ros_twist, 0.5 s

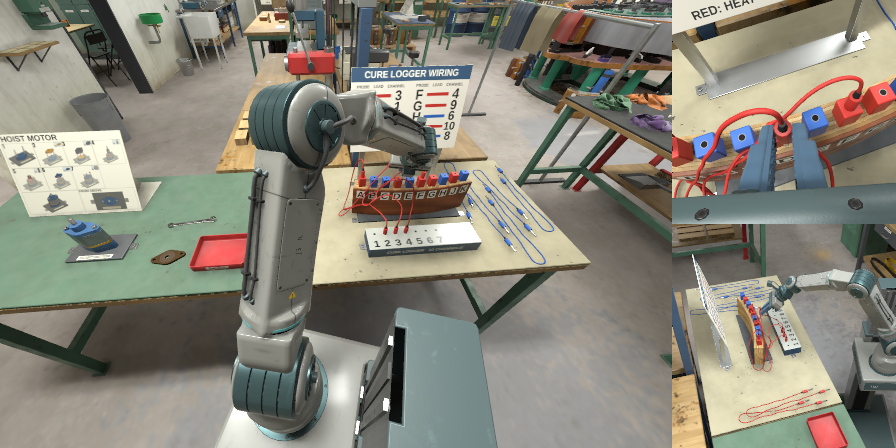R -124 -625 231, 3 -69 -73, -100 -5 0, 12. Base. Head -77 47. Camera -59 73 681, 15 -66 -73, -97 -22 0

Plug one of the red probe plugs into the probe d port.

twist: {linear: {x: 0.012, y: -0.036, z: -0.007}, angular: {x: -0.02, y: 0.00, z: 0.00}}
gripper: {position: 0.000}
cmd_vel: {linear: {x: 0.000, y: 0.000}, angular: {z: 0.000}}
head: {pan: 0.00, tilt: 0.00}
